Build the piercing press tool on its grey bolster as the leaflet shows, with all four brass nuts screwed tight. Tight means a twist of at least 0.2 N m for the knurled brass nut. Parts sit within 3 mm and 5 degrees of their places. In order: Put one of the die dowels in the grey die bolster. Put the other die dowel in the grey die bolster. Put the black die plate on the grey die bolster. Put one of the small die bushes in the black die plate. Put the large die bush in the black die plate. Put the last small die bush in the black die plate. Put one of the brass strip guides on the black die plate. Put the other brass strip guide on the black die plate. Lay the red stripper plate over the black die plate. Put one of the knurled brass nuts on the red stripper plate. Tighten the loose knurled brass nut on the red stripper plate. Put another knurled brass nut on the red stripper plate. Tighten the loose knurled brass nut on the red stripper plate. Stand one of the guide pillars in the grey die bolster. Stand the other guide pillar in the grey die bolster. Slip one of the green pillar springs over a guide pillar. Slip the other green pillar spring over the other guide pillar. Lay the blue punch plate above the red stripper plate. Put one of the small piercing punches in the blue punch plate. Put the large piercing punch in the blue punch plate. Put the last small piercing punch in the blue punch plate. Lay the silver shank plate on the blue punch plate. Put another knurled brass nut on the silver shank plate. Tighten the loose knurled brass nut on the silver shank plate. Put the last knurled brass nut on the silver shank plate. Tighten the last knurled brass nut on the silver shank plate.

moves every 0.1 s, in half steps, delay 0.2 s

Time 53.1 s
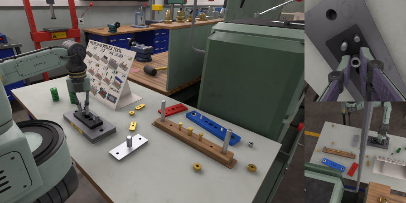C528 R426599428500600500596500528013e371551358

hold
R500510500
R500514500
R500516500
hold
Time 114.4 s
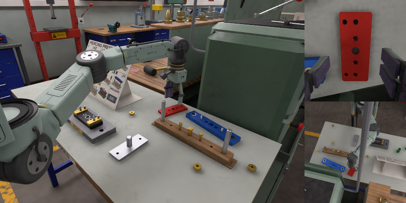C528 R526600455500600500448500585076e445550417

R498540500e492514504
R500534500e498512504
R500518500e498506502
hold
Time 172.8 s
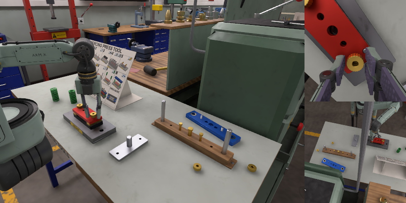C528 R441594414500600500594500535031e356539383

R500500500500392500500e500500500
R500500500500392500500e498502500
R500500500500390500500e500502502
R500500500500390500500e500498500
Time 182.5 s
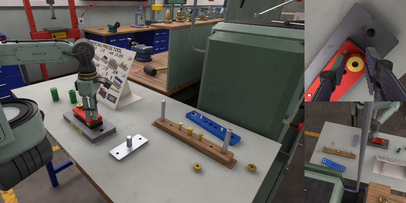C528 R441594414500600500496500400031e357536381

hold
R500500500500502500470
hold
hold
R500500500500500500500
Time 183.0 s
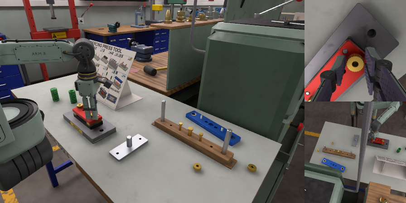C528 R441594414500600500496500400024e357536381

hold
hold
R500500500500524500500
R500500500500568500500
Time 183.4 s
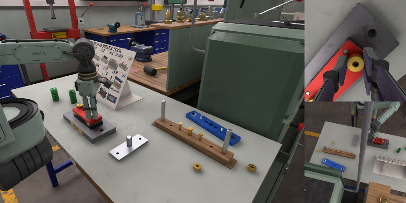C528 R441594414500600500496500400023e357536381

R500500500500598500500
R500500500500608500500e497552524
R500500500500610500500
R500500500500610500500e500524510
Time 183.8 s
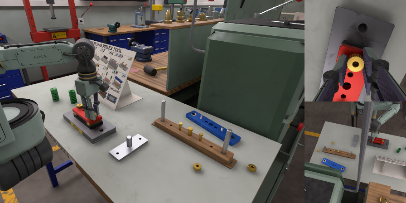C528 R441594414500600500437500423023e356546386

R500500500500606500500e500504502
R500500500500608500500e498494496
R500500500500610500500e500504502
R500500500500608500500e500500500
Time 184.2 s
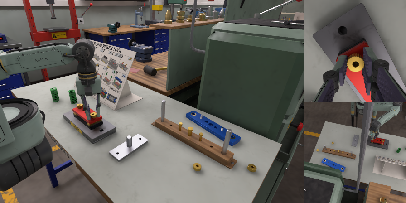C528 R441594414500600500400500495023e356549387

R500500502500610500500e500494498
R500500502500610500500e500496498
R500500502500610500500e500502500
R500500502500610500500e500504502
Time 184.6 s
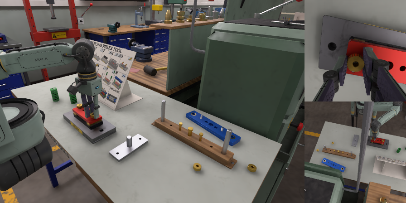C528 R441594414500600500428500570023e356549387

R500500502500610500500e500504502
R502500502500608500500e500502502
R502500502500608500500e500494498
R502500502500610500500e500502502
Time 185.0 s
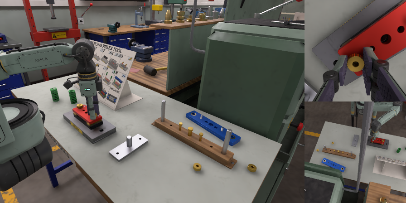C528 R441594414500600500502500600023e356550387

R502500502500610500500e498500500
R502500500500610500500e500502502
R502500500500610500500e500494498
R502500500500608500500e500504502
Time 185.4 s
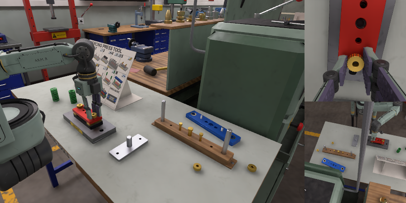C528 R441594414500600500576500565023e356550387

R502500500500608500500e500500500
R502500500500610500500e500494498
R502500500498608500500e498496498
R502500500498610500500e500518508
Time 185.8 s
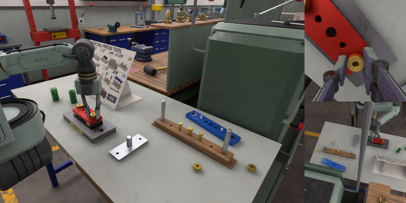C528 R441594414500600501599500489023e356549387

R502500500500610500500
R502500498500610500500e505550522
R500500498500584500500
R500500498500540500500
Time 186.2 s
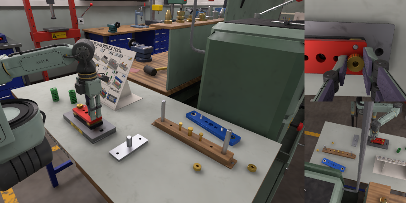C528 R441594414500600500559501419023e357556390

R500500500500510500500
hold
hold
R500500498500500500510
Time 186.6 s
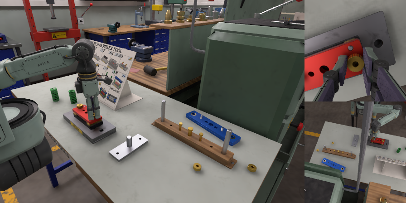C528 R441594414500600501543501410023e357559391

R500500498500500500507
hold
hold
R500500502500474500500e498484494
R500500502500430500500e494462484
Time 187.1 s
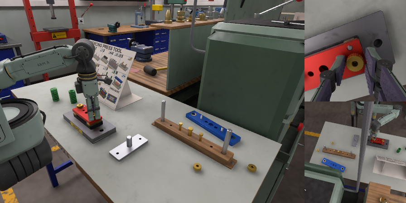C528 R441594414500600501543501410030e357559391

R500498500500402500500
R500498498500392498500e495454478
R500500500500392498500e495450474
R500500500500390500500
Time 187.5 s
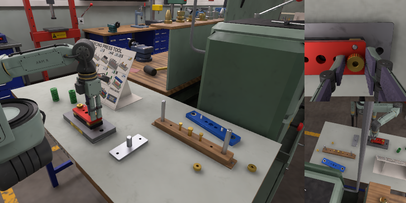C528 R441594414500600500584500445030e356550388

R500500500500392500500e501450476
R500500500500392498500e499460478
R500500500500394498500e500482490
R500500500500392500500e500502502
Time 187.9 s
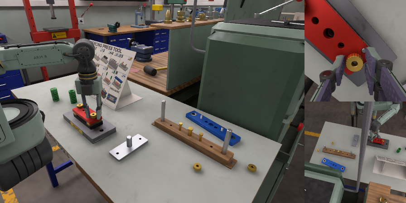C528 R441594414500600500597500525030e356540383

R500500500500392500500e500500500
R500500500500390500500e500504502
R500500500500392500500
R500500500500392500500e500496498
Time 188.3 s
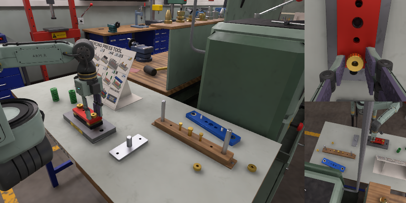C528 R441594414500600500547500588030e356540383

R500498500500392500500e496504500
R500500500500390500500e498502500
R500500500500392500500e500504502
R500500500500394500500e498498498
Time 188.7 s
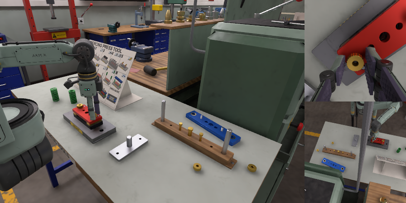C528 R441594414500600500467500595030e356539382

R500500500500390500500e498502500
R500500500500390500500e498504502
R500500500500392498500e502500500
R500500500500392500500e498504502
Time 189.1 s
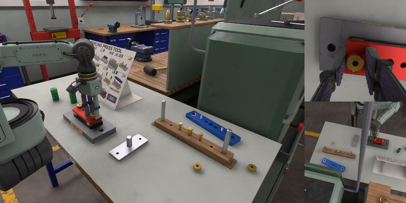C528 R441594414500600500409500541030e356539383

R500500500500390500500e500500500
R500500500500390500500e500502500
R500500500500390500500e498502500
R500500500500390500500e500500500
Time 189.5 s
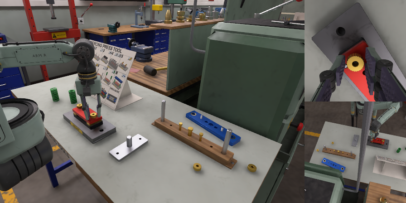C528 R441594414500600500408500461030e356539383

R500500500500392500500
R500500500500392500500e500482490
R500500500500416500500e498496498
R500500500500462500500
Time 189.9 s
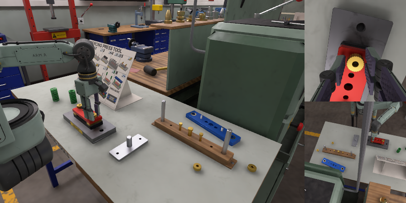C528 R441594414500600500467500406030e357537381

hold
R500500500
R500500500500500500500
hold
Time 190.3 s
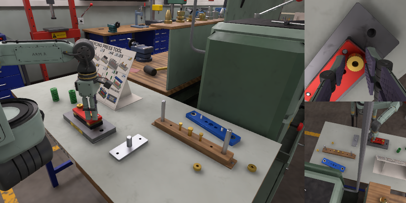C528 R441594414500600500494500400030e357537381

hold
R500500500500500500470
hold
hold
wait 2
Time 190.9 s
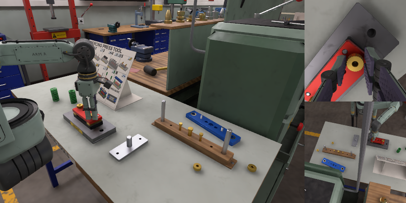C528 R441594414500600500494500400024e357537382

hold
R500500498500524500500
R500500498500568500500
R500500498500600500500
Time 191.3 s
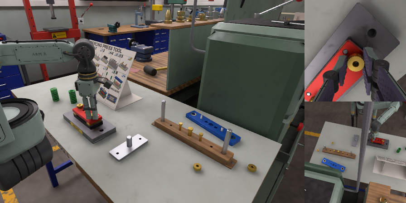C528 R441594414500600500492500400024e357538382

R500500498500610500500e497554524
R500500500500608500500e498544518
R500500500500610500500e498518506
R500500500500610500500e500512504
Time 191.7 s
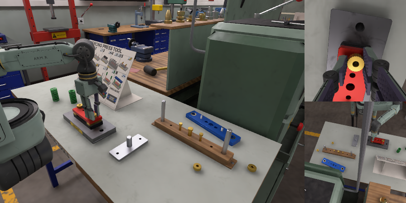C528 R441594414500600501428500431023e356548387

R500500500500608500500e500500500
R500500500500606500500e500506502
R500500500500608500500e500500500
R500500500500608500500e500494498
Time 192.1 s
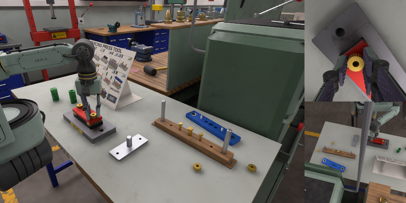C528 R441594414500600500400500507023e356550387

R500500502500610500500e500494498
R500500502500608500500e502502502
R500500502500608500500e500504502
R500500502500608500500e500494498
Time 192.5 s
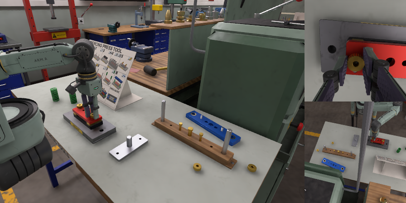C528 R441594414500600500437500577023e356549387

R500500502500608500500e498502500
R500500502500608500500e500500500
R502500502500610500500e500506504
R502500502500608500500e498500500
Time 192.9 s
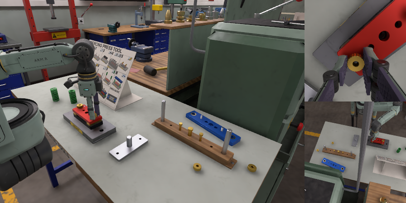C528 R441595414500600500514500599023e356549387

R502500502500610500500e500502502
R502500502500610500500e500494498
R502500502500610500500e500502502
R502500500500610500500e500498500
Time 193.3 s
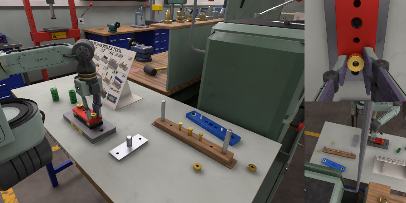C528 R441595414500600500582500557023e356549387

R502500500500610500500e498506502
R502500500500608500500e500500500
R502500500500610500500e500514506
R502500500500608500500e502532514
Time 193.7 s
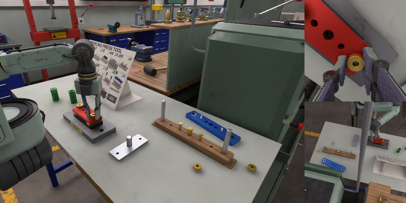C528 R441595414500600500598500478023e356550387

R502500500500610500500
R502500500500584500500e504536516
R502500498500540500500
hold
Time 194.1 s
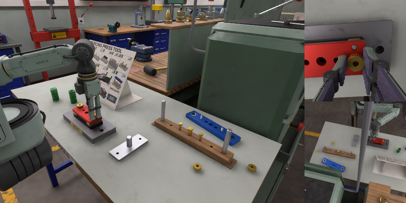C528 R441595414500600501553501415023e357558391

hold
R500500498500500500510
R500500498500500500507
R500500500
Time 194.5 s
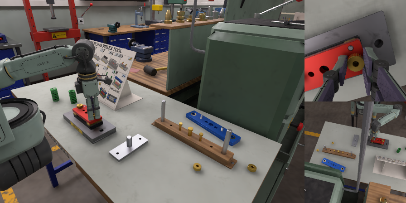C528 R441595414500600501543501410024e357558391

hold
R500500500500492500500
R500500500500454500500e498480492
R500500500500416500500e494464484
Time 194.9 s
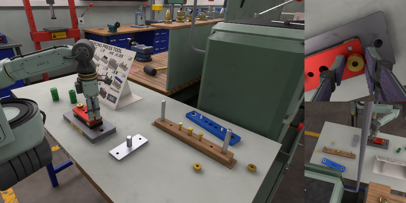C528 R441595414500600501544501410031e357558391

R500500500500400498500e493456478
R500500500500394498500
R500498500500394500500e497452478
R500498500500394500500e501446476
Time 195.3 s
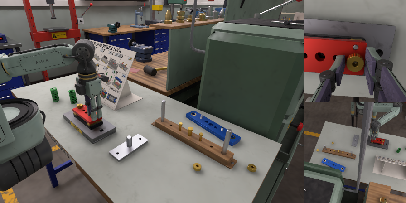C528 R441595414500600501588500452031e356549387

R500500500500396500500e501448476
R500500500500396498500e502472486
R500500500500394498500e500488492
R500500500500394500500e498502500
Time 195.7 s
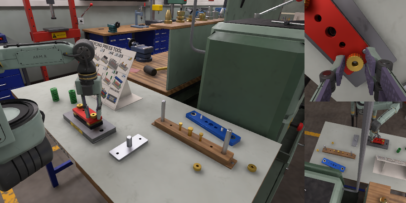C528 R441595414499600500595500530031e356539383

R500500500500396500500e500504502
R500500500500394500500e498506502
R500500500500394500500e500494498
R500500500500394500500e500496498
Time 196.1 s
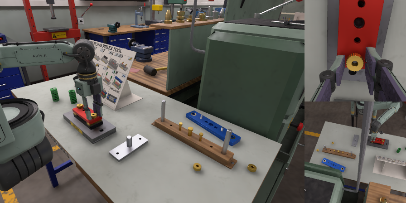C528 R441595414500600500544500590031e356540383

R500500498500396500500e498506502
R500500500500396500500e498502500
R500500500500394500500e500502502
R500500500500394500500e500502502
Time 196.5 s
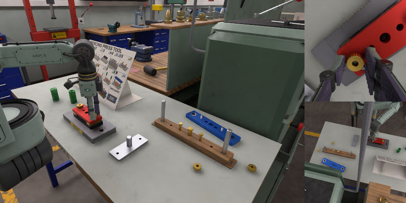C528 R441595414500600500467500594031e356539383

R500500500500396498500e498506500
R500500500500394498500e502494496
R500500500500394500500e500496498
R500500500500402500500e500500500
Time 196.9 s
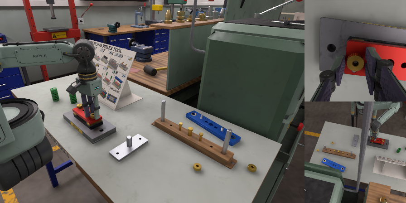C528 R441595414500600500409500542031e356539382

R500500500500440500500
R500500500500480500500
hold
hold
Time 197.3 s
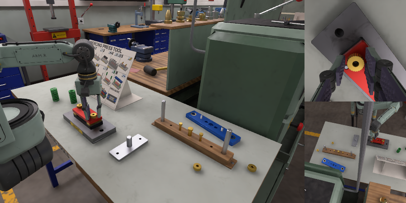C528 R441595414500600500401500486031e356538382

R500500500500502500469
hold
hold
hold
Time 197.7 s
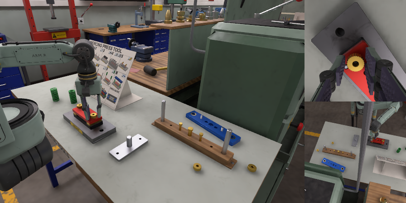C528 R441595414500600500401500486027e356539382

hold
hold
R500500500500508500500
R500500500500546500500
